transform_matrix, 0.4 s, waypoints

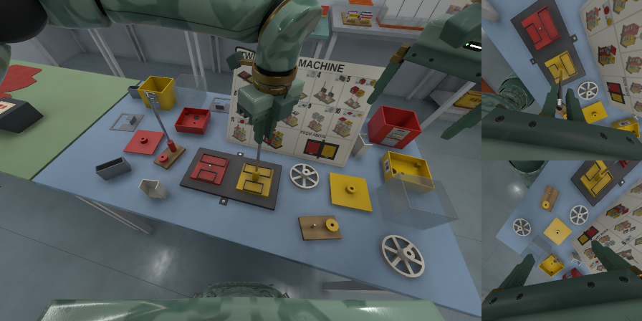R 420 -289 303, -1 1 -100, 75 67 0, 110. L 452 -51 213, 0 1 -100, 56 -83 -1, 17. Base. Head 0 54. Camera 177 0 496, 59 0 -81, 0 -100 0
right matrix: -0.666 0.746 -0.007 0.420 0.746 0.666 0.006 -0.289 0.009 -0.001 -1.000 0.303; gripper: 0.110
left matrix: 0.827 0.562 -0.001 0.452 0.562 -0.827 0.011 -0.051 0.005 -0.009 -1.000 0.213; gripper: 0.017
base: 0.000 0.000 0.000
head: 0.001 0.941

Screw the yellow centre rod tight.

right matrix: -0.666 0.746 -0.006 0.420 0.746 0.666 0.006 -0.289 0.009 -0.001 -1.000 0.303
left matrix: 0.141 0.990 -0.001 0.452 0.990 -0.141 0.011 -0.051 0.011 -0.003 -1.000 0.213
